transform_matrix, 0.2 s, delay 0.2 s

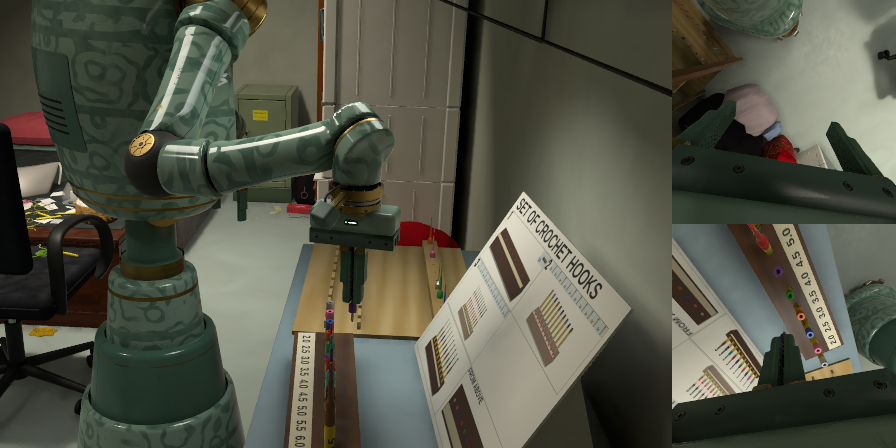R 8 -611 163, 1 1 -100, -60 80 0, 3. L 300 211 20, 0 0 -100, 0 100 0, 110. Base. Camera -597 -1326 566, 59 74 -31, 78 -62 2
right matrix: -0.801 -0.599 0.007 0.008 -0.599 0.801 0.006 -0.611 -0.009 0.000 -1.000 0.163; gripper: 0.003
left matrix: -1.000 0.000 -0.001 0.300 0.000 1.000 0.000 0.211 0.001 0.000 -1.000 0.020; gripper: 0.110
base: 0.000 0.000 0.000

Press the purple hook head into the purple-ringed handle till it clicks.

right matrix: -0.796 -0.605 0.001 -0.056 -0.605 0.796 0.001 -0.647 -0.001 0.000 -1.000 0.161; gripper: 0.000
left matrix: -1.000 0.000 -0.001 0.300 0.000 1.000 0.001 0.211 0.001 0.001 -1.000 0.020
